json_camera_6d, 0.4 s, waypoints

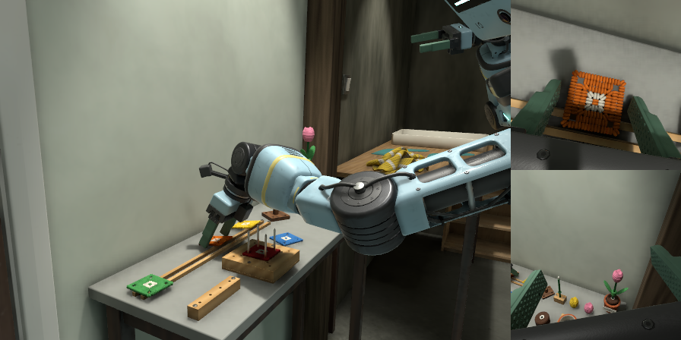R 466 -360 1147, -97 12 22, 14 -49 86, 110. L -91 150 925, -41 82 40, 49 -17 85, 72. Camera 362, 1 -98 -21
{"right": {"position": [0.466, -0.360, 1.147], "rotation": [-0.211, -0.863, -0.459, 0.135, -0.490, 0.861], "gripper": 0.110}, "left": {"position": [-0.091, 0.150, 0.925], "rotation": [-0.768, -0.548, 0.331, 0.490, -0.170, 0.855], "gripper": 0.072}}

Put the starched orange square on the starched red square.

{"right": {"position": [0.466, -0.360, 1.147], "rotation": [-0.211, -0.863, -0.459, 0.135, -0.490, 0.861], "gripper": 0.110}, "left": {"position": [-0.091, 0.150, 0.926], "rotation": [-0.768, -0.548, 0.331, 0.490, -0.170, 0.855], "gripper": 0.032}}
